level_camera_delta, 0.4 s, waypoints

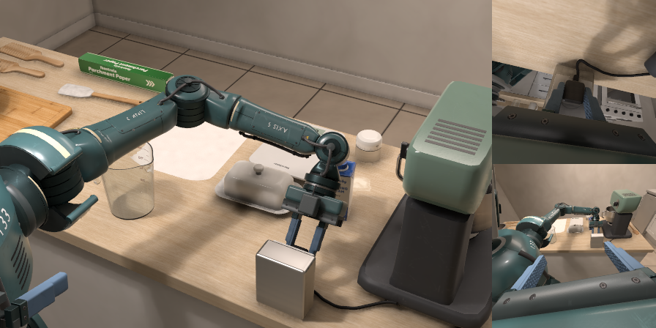R -276 557 551, 38 33 86, 93 -13 -36, 110. L 84 891 928, -32 75 -58, 88 1 -48, 35. Camera 967, -1 59 81, 100 2 0

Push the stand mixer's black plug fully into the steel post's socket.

R500500499500500500500 L489505480497501501465
